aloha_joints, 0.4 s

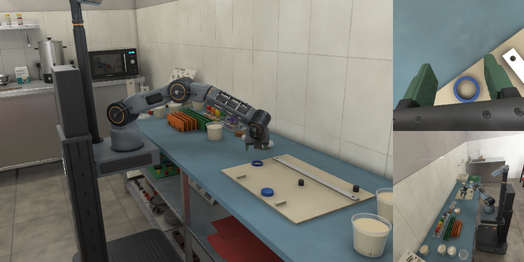R joints 48 63 53 38 81 59, 534 -348 881, 32 56 -76, 87 -49 1, 66. Torso joints 466. Base. Camera -293 -1484 1390, 41 86 -30, 89 -44 -4
[0.832, 1.104, 0.920, 0.671, 1.415, 1.036, 0.70, 0.466, 0.000, 0.000, 0.000]

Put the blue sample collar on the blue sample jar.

[0.868, 1.219, 0.750, 0.644, 1.478, 1.038, 0.71, 0.467, 0.000, 0.000, 0.000]
